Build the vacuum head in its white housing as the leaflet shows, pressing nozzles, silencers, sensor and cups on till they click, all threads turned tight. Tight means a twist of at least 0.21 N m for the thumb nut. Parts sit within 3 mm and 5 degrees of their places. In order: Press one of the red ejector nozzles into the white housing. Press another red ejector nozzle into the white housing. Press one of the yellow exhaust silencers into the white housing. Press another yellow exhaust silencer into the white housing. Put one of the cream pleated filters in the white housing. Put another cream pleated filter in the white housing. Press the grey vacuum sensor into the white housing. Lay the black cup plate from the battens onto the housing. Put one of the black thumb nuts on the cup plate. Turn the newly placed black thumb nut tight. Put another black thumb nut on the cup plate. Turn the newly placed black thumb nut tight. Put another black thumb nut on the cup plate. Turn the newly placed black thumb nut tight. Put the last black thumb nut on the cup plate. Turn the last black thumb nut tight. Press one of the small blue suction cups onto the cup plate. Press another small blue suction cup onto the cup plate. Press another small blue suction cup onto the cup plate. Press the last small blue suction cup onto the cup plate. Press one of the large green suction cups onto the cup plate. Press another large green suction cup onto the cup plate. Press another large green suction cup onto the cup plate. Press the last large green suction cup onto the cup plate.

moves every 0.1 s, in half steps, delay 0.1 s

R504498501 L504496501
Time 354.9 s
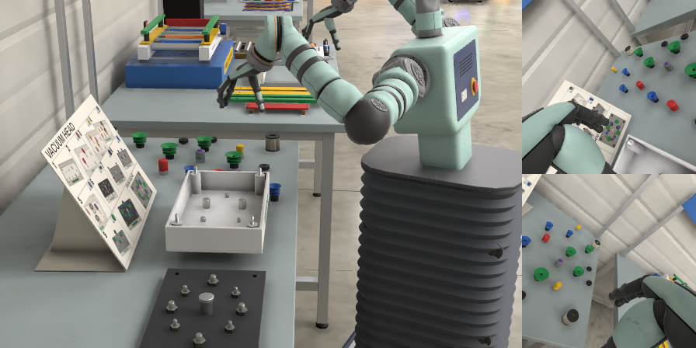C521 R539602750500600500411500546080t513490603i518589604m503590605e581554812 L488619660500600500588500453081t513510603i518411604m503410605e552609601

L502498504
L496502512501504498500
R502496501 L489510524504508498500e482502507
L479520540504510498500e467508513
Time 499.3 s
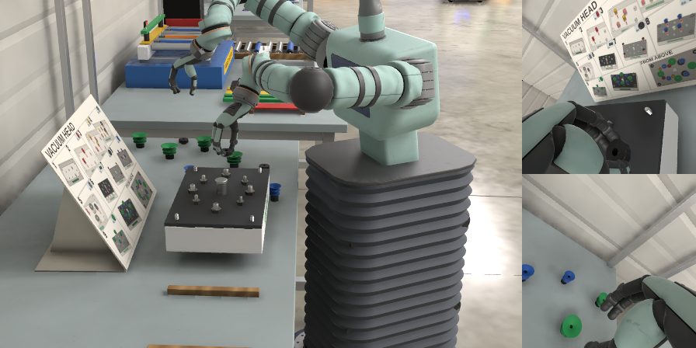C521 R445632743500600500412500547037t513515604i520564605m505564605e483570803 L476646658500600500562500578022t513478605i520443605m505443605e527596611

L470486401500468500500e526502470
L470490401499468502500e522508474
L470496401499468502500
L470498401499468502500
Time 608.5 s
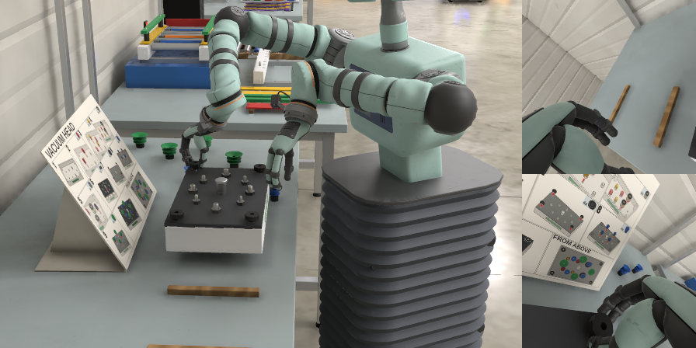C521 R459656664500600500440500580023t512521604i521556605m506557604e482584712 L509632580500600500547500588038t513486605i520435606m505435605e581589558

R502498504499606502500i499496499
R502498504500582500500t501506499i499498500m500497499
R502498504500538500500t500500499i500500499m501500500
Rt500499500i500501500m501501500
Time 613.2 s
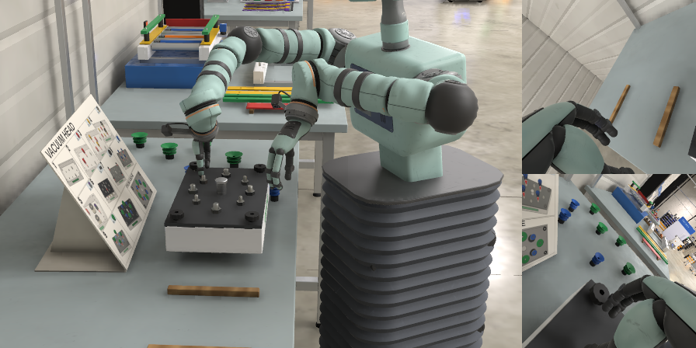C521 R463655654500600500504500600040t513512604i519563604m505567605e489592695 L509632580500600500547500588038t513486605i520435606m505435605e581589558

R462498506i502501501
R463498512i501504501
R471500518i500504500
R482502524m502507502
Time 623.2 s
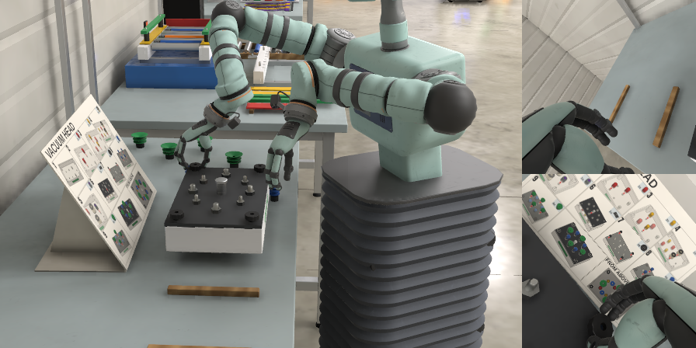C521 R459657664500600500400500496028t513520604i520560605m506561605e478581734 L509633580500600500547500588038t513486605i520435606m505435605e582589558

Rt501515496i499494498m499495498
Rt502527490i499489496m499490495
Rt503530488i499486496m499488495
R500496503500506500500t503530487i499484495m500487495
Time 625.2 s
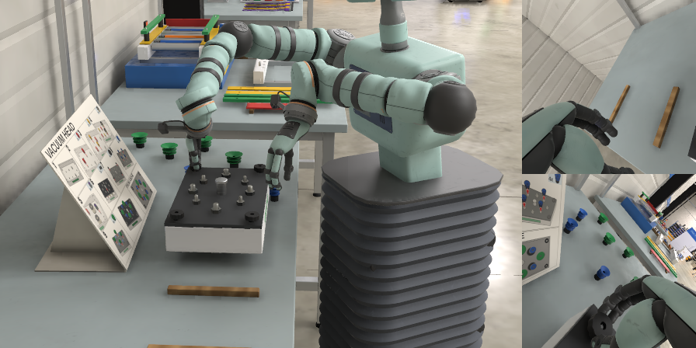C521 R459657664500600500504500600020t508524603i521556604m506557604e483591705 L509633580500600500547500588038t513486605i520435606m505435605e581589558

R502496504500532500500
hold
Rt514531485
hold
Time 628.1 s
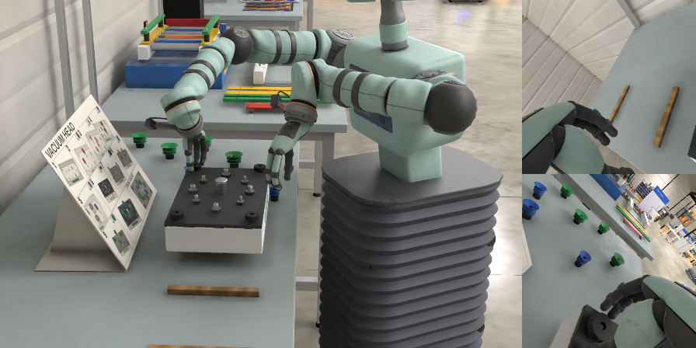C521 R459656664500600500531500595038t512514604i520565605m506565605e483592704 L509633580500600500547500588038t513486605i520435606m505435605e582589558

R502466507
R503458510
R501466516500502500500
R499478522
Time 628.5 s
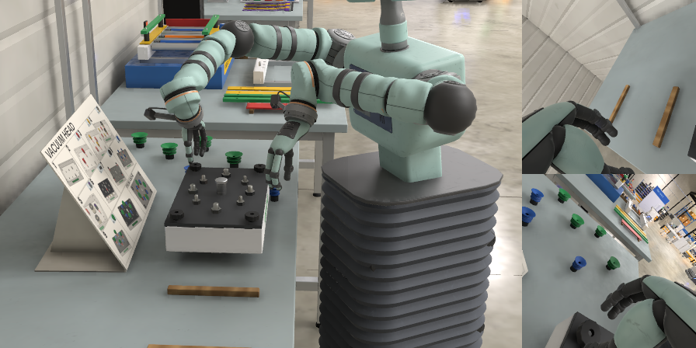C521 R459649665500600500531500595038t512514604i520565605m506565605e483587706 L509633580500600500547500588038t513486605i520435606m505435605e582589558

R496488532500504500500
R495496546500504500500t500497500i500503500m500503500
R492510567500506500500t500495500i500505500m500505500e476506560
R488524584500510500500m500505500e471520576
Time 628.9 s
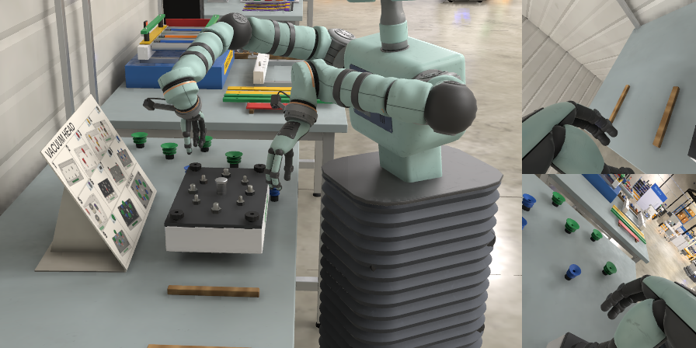C521 R457648673499600500533500594041t512513604i520566605m506566605e480585716 L509633580500600500547500588038t513486605i520435606m505435605e582589558

R486534593500510500500i500503500
R486538593501510498500
R487538589501510498500
R487540586500510500500
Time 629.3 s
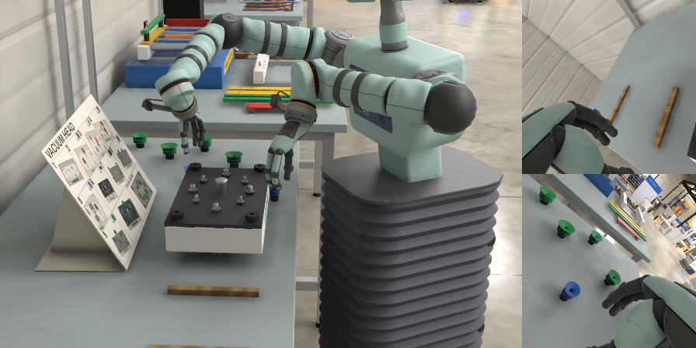C521 R454656693500600500541500591048t512509604i520570605m506570605e475590734 L509632580500600500547500588038t513486605i520435606m505435605e582589558

R490536578500508500500
R492530567500508500500
R493520548
R497510530500502500500
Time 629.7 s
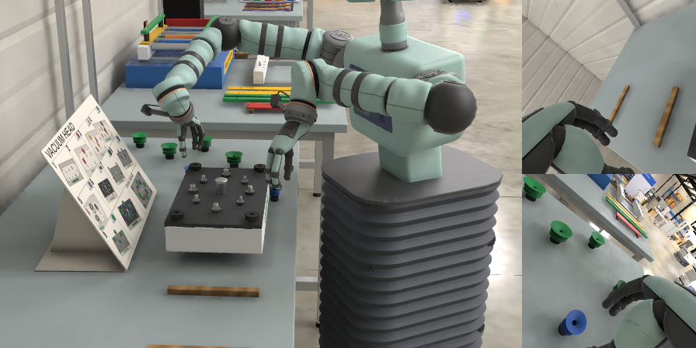C521 R451664708500600500546500589048t512509604i520570605m506570605e475593746 L509632580500600500547500588038t513486605i520435606m505435605e582589558

R499502514500502500500
hold
hold
hold
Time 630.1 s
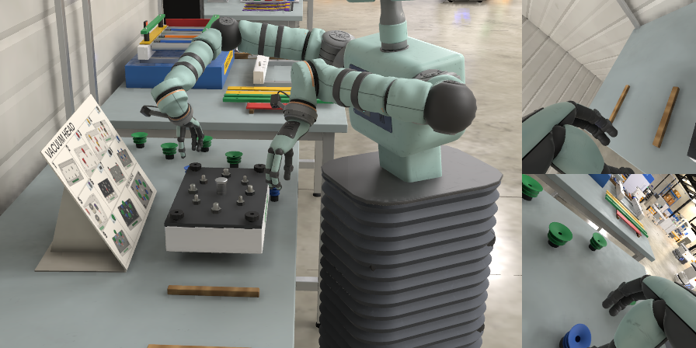C521 R451665711500600500547500588048t512509604i520570605m506570605e475594747 L509632580500600500547500588038t513486605i520435606m505435605e582589558

hold
hold
R503498500
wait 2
R502496501
hold
R502504501
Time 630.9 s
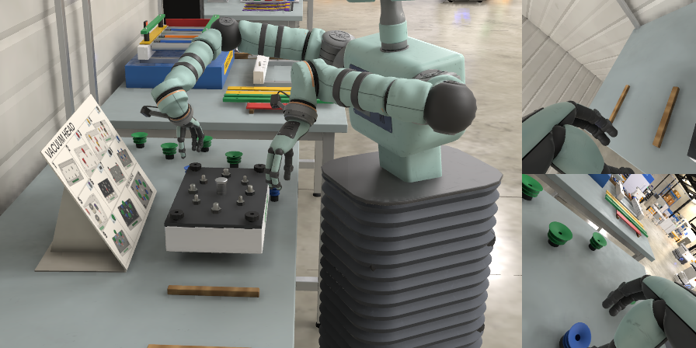C521 R451665711500600500547500588048t512509604i520570605m506570605e475594747 L509632580500600500547500588038t513486605i520435606m505435605e582589558

R502516501
R502532501t501507500i500494500m500494500
R503552500t501512500i500489500m500489500
R503554500t500512500i500488500m500488500
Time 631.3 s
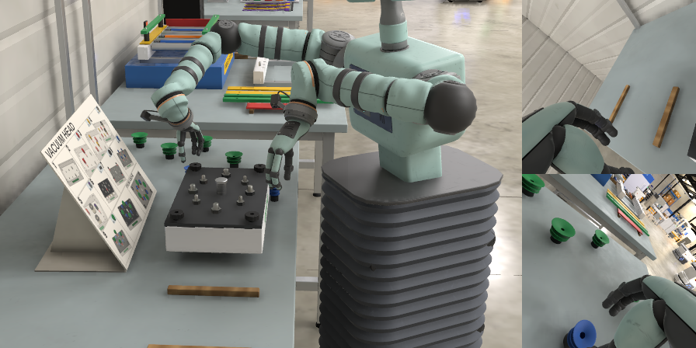C521 R451670710500600500547500588042t513512604i520567605m506567605e474599746 L509632580500600500547500588038t513486605i520435606m505435605e582589558

R503540502t500509499i500496500m500496499
R503520502t500499500m500499500
R503506502t501515496i499492498m499491497
Rt503529488i498483495m499483494
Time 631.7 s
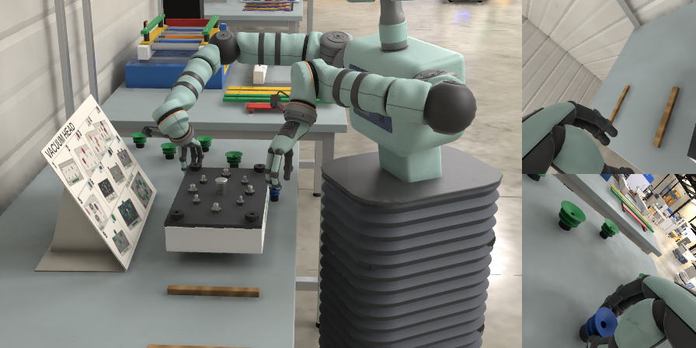C521 R451679710500600500547500588027t513520604i520560605m506560605e474603745 L509632580500600500547500588038t513486605i520435606m505435605e582589558

Rt500499500i500499500m500500501
Rt501512497i500494499m500495498
Rt503525490i499488496m500488495
Rt503528488i498487496m500487494
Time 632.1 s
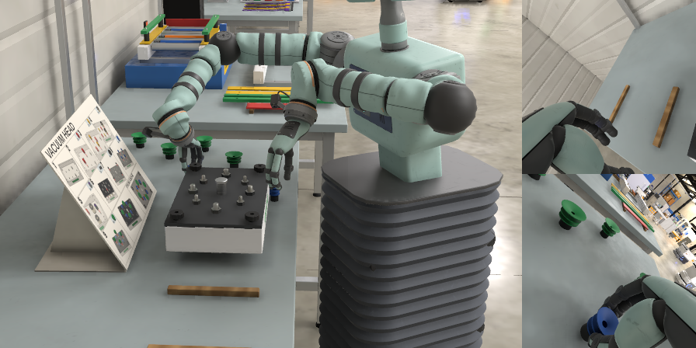C521 R451679711500600500547500588019t513525603i520556605m505556605e474603745 L509632580500600500547500588038t513486605i520435606m505435605e582589558

R502490501t502521492i498488497m500489496
R502480501t501515495i499491498m499492497
R504462498t500509498i500494499m499494499
R506442492500504500500t500505499i500497499m500497499
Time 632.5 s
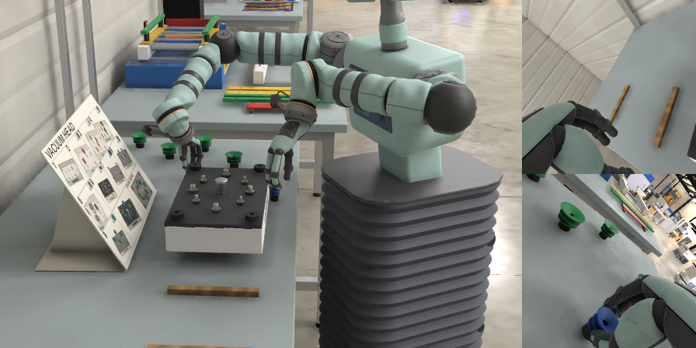C521 R451676710500600500547500588015t513527603i519555605m505554604e474600746 L509632580500600500547500588038t513486605i520435606m505435605e582589558

R515428477500508500500t500503500i500498500m500498500
R530426455501510498500t500502500i500499500m500499500e503470477
R540434435501512498500t500501500i499500500m500499500
R544448423500514500500t500501500i500500499m500500499
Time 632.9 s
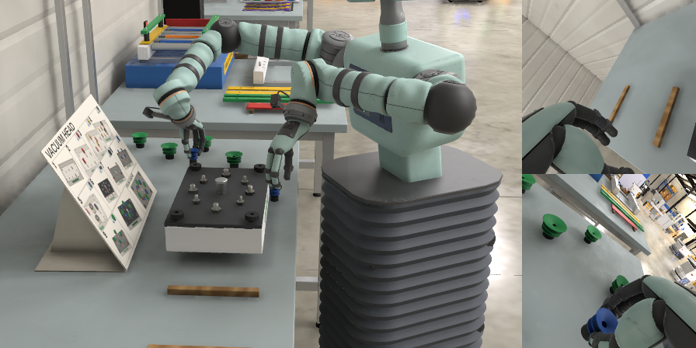C521 R455661703500600500552500585018t513524604i520556605m505555605e475593741 L509632580500600500547500588038t513486605i520435606m505435605e582589558

R549458417500514500500t500500499
R550464415498514499500i501500500m500501500
R551468413498514499500i500501501
R551468413500514500500t501504499i500499500m500499500
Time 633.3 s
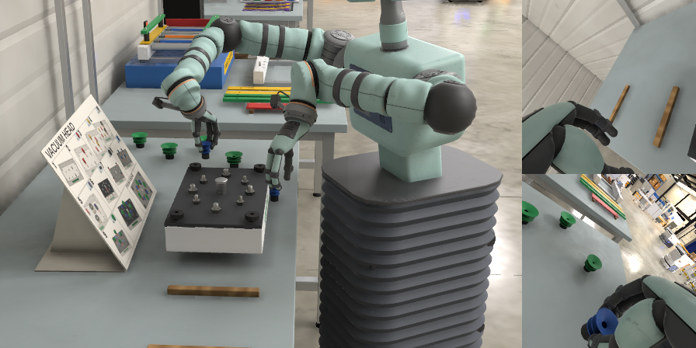C521 R466652684500600500561500579021t512523604i520557605m505556605e476592729 L509633580500600500547500588038t513486605i520435606m505435605e582589558

R553468415500514500500t501508499i499496499m500496499
R551470413498514499500t501512497i499493498m500493498
R551470413498514499500i499494499e521514427
R551470413498514499500t501509498i499495499m500495498e527510422
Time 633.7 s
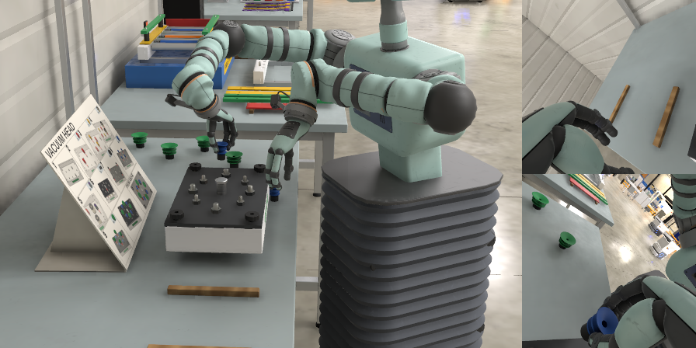C521 R477646664500600501569500572018t513525604i520556605m505555605e479593713 L509632580500600500547500588038t513486605i520435606m505435605e582589558

R549472419497514500500t500506499i500497500m500497499e531504428
R546474427499512502500t500504500i500498500m500498500
R537480442499510502500t500502500i500499500m500499500
R524486463497506500500t500501500
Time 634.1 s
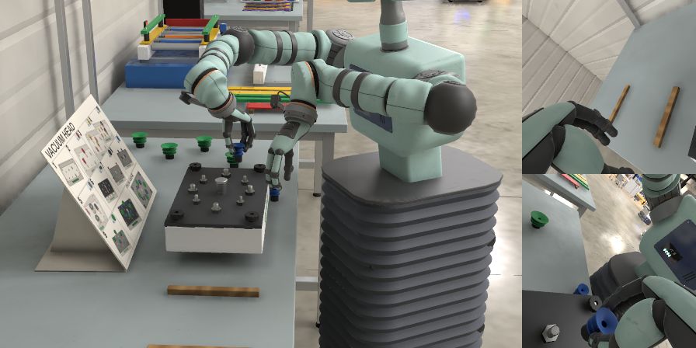C521 R487640647500600501576499565019t513524604i520556605m505555605e487592698 L509633580500600500547500588038t513486605i520435606m505435605e581589558

R512490481i500500499
Rt500501500m500499500
Rt500501500i500501500
R502498504m500500499
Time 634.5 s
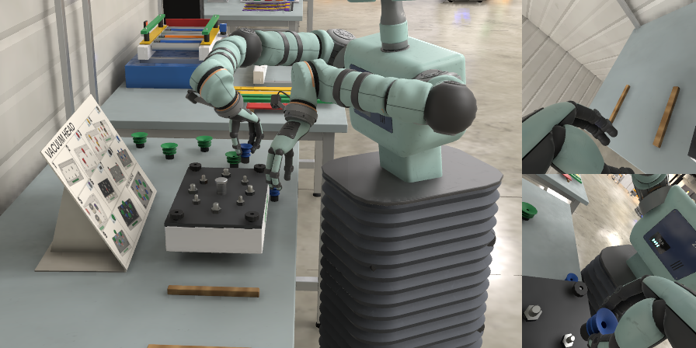C521 R490639643500600500577500564020t512523605i520557605m506556605e488592696 L509633580500600500547500588038t513486605i520435606m505435605e581589558

R503498502500502500500t500501499m500500499
hold
Rm500499500
Rt501502500i500499500
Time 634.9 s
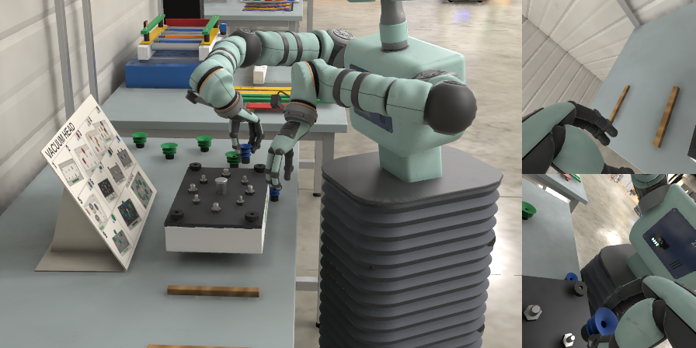C521 R490639642500600500577500563022t512523604i520557605m506557605e488592696 L509633580500600500547500588038t513486605i520435606m505435605e582589558

Rt501504500i500498500m500498500
R501498508t501504499
Ri499497499m500497499
Rt500504499
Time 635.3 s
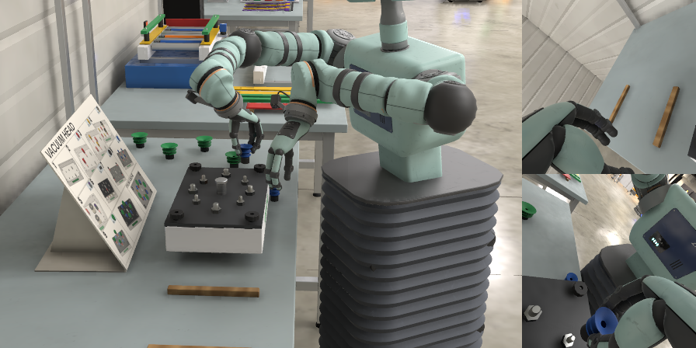C521 R490639643500600500577500563021t513523604i520557605m506556605e488592696 L509633580500600500547500588038t513486605i520435606m505435605e581589558

hold
Ri500499500
Rm500498500
R502504504t500503500
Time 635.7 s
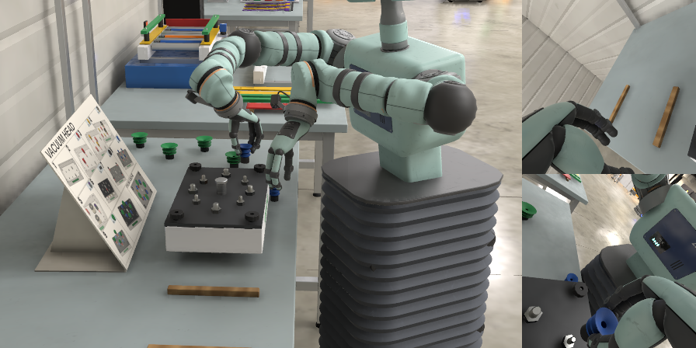C521 R490639643500600500577500563020t513523604i520557605m506556605e488592696 L509633580500600500547500588038t513486605i520435606m505435605e581589558

R503512502m500499500
R503522502t500502500
R502528501i500499500
R502524501t500502499
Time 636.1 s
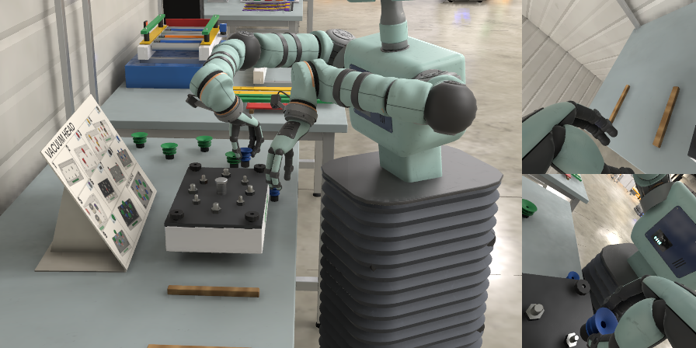C521 R490643643500600500577500563021t513523605i520557605m506556606e488596696 L509633580500600500547500588038t513486605i520435606m505435605e581589558

R502516504t500501499
R502512504
R502508504
R502508504
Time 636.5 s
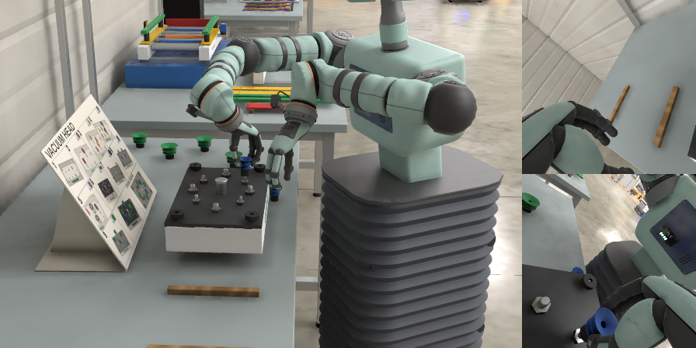C521 R490648643500600500577500563021t513522604i520557605m506556605e487598696 L509633580500600500547500588038t513486605i520435606m505435605e581589558

R502508504
Rt500502500
hold
hold
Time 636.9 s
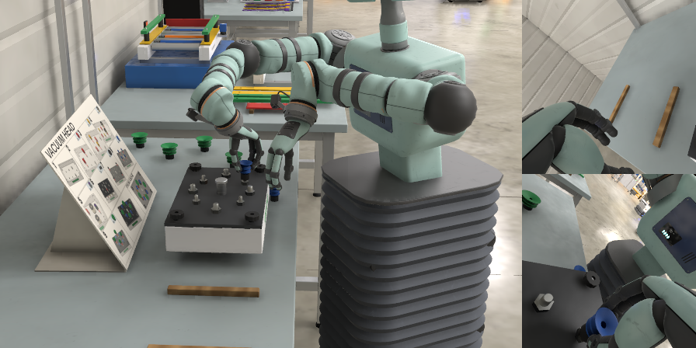C521 R490649643500600500577500563022t513522604i520557605m506556605e487599696 L509633580500600500547500588038t513486605i520435606m505435605e581589558

Rt501510498i499497499m500496498
Rt502521493i499491497m499491496
Rt503531487i498485496m499485494
Rt504533485i498484495m499484493
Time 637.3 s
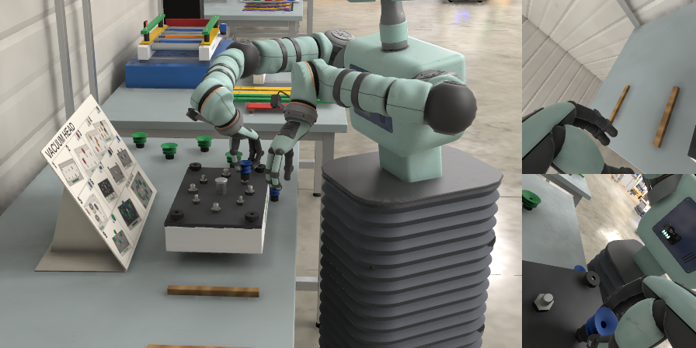C521 R490649643500600500577500563020t513523604i520556605m505555605e487599696 L509633580500600500547500588038t513486605i520435606m505435605e581589558

R502500504
R502506504
R503510502
R503512502
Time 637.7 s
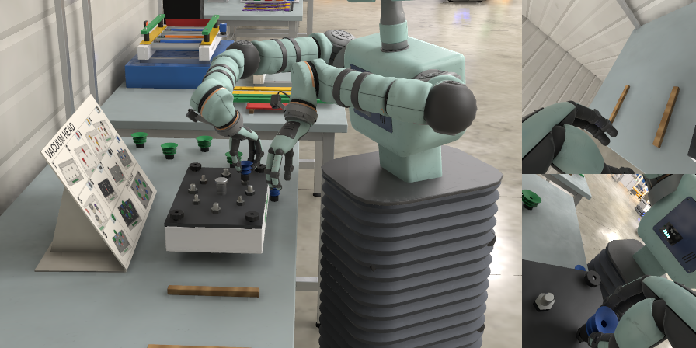C521 R490650643500600500577500563019t513524604i521556605m505555605e487600696 L509632580500600500547500588038t513486605i520435606m505435605e582589558

R502516504
R502520504
R502520504
hold
